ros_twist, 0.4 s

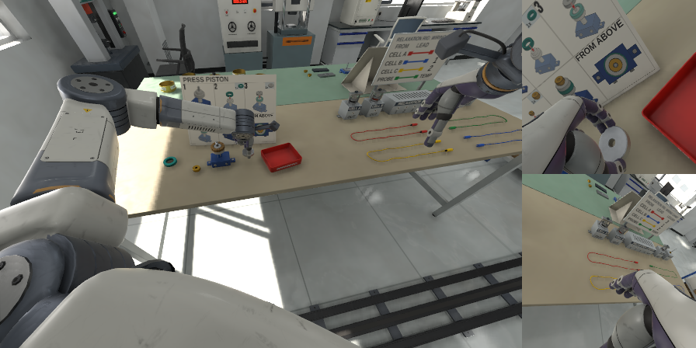R 594 -196 1137, 0 0 -100, 100 0 0, 96, tips 15 -12 123, 21 106 124, 4 106 125, -13 107 122, -28 104 102. L 619 287 885, 0 0 -100, -87 -50 0, 43, tips 15 -18 124, 23 -76 125, 6 -76 125, -10 -42 56, -21 -42 51. Head 22 49. Camera 123 29 1372, 61 25 -75, 37 -93 0

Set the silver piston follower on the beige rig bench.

right_twist: {linear: {x: 0.000, y: 0.000, z: 0.000}, angular: {x: 0.00, y: 0.00, z: 0.00}}
right_gripper: {position: 0.096}
right_thumb: {thumb_x: 0.000, thumb_y: 0.000, thumb_z: 0.000}
right_index: {index_x: 0.000, index_y: 0.000, index_z: 0.000}
right_middle: {middle_x: 0.000, middle_y: 0.000, middle_z: 0.000}
right_ring: {ring_x: 0.000, ring_y: 0.000, ring_z: 0.000}
right_little: {little_x: 0.000, little_y: 0.000, little_z: 0.000}
left_twist: {linear: {x: 0.002, y: -0.004, z: -0.057}, angular: {x: 0.01, y: 0.01, z: -0.15}}
left_gripper: {position: 0.029}
left_thumb: {thumb_x: 0.000, thumb_y: 0.000, thumb_z: 0.000}
left_index: {index_x: 0.000, index_y: 0.000, index_z: 0.000}
left_middle: {middle_x: 0.000, middle_y: 0.000, middle_z: 0.000}
left_ring: {ring_x: 0.000, ring_y: 0.000, ring_z: 0.000}
left_little: {little_x: 0.000, little_y: 0.000, little_z: 0.000}
head: {pan: 0.00, tilt: 0.00}
